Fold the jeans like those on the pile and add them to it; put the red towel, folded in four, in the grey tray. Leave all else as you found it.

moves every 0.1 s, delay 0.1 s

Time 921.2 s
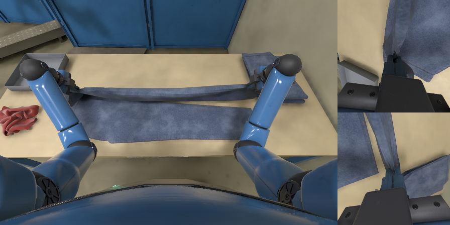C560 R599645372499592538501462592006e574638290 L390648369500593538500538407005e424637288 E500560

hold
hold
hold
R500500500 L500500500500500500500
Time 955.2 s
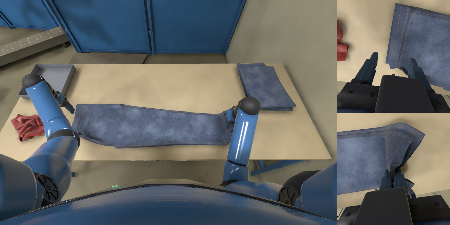C560 R578679342506597521600494500009e558651257 L362682359500600499600500501066e411628296 E500560

R472484500505500498500
R472485500505500499500
R474486500505500499500
R476488500504499498500
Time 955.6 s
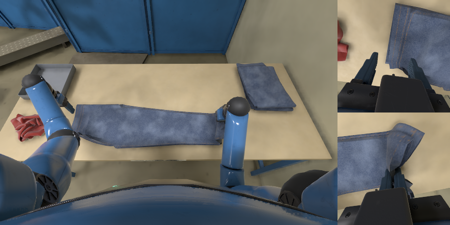C560 R568673342508596528600492499009e557651254 L362682359500600499600500501066e411628296 E500560

R480491500503499499500
R485494500503500500500
R492497500
hold
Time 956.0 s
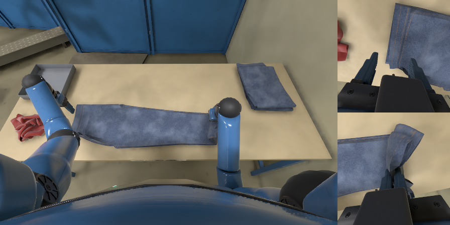C560 R560669342509594532600490499009e556651252 L362682359500600499600500501066e411628296 E500560

hold
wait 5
R500499500500500499500
R497499500
R491497500
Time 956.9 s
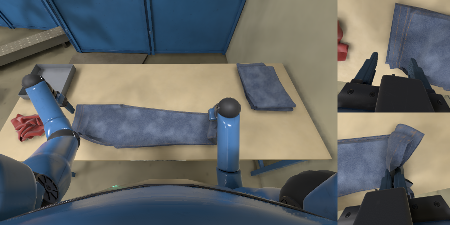C560 R560669342510594532599490499009e556651253 L362682359500600499600500501066e411628296 E500560

R484495499501500500500
R478494499502500500500
R474494500502499500500
R471494500502499500500
